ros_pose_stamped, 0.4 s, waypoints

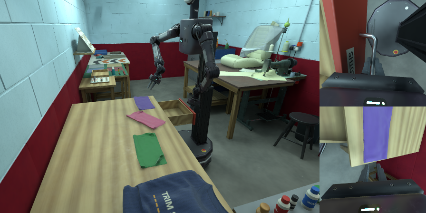R 410 -135 894, 57 6 -82, 82 9 57, 22. L 68 101 703, 24 0 -97, -97 0 -24, 12. Base. Camera 787 1480 1463, -26 -87 -42, -96 29 0
right_pose: {position: {x: 0.4101, y: -0.1352, z: 0.8944}, orientation: {x: 0.639, y: 0.708, z: 0.221, w: 0.202}}
right_gripper: {position: 0.0219}
left_pose: {position: {x: 0.0680, y: 0.1008, z: 0.7031}, orientation: {x: -0.700, y: 0.704, z: -0.087, w: 0.087}}
left_gripper: {position: 0.0116}
base: {forward: 0.0000, left: 0.0000, turn_left: 0.000}

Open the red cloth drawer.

right_pose: {position: {x: 0.4092, y: -0.1351, z: 0.8948}, orientation: {x: 0.639, y: 0.708, z: 0.222, w: 0.203}}
left_pose: {position: {x: 0.0665, y: 0.1012, z: 0.7029}, orientation: {x: -0.700, y: 0.703, z: -0.087, w: 0.086}}
left_gripper: {position: 0.0000}
base: {forward: 0.0003, left: 0.0000, turn_left: 0.000}
